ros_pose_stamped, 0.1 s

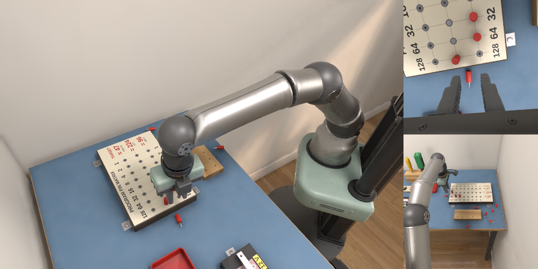R 461 486 904, 6 -5 -100, -71 -71 -1, 26. Base. Camera 299 847 1499, 20 -69 -70, -95 -31 3
pose: {position: {x: 0.4608, y: 0.4861, z: 0.9038}, orientation: {x: 0.923, y: -0.384, z: 0.035, w: 0.011}}
gripper: {position: 0.0264}
base: {forward: 0.0000, left: 0.0000, turn_left: 0.000}

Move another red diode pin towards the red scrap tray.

pose: {position: {x: 0.4553, y: 0.4992, z: 0.8802}, orientation: {x: 0.915, y: -0.397, z: -0.063, w: -0.029}}
base: {forward: -0.0001, left: 0.0001, turn_left: 0.000}
